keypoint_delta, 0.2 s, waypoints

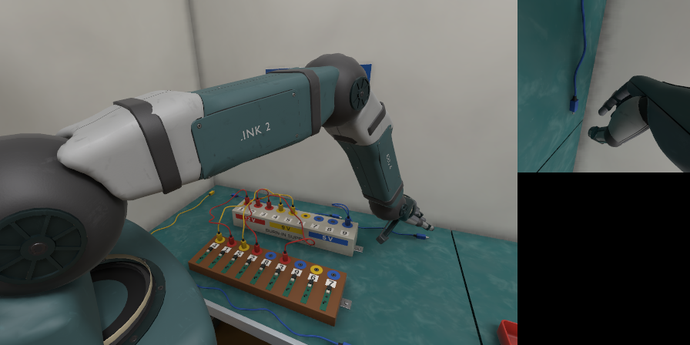R 450 444 611, 82 56 -7, 8 0 100, 14, tips 15 26 124, 16 67 125, 6 43 74. Base. Camera 508, -2 39 92, 100 6 0

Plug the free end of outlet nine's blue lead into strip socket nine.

R500547515498501494500501503t500501500i500500500m500500500 B500500500
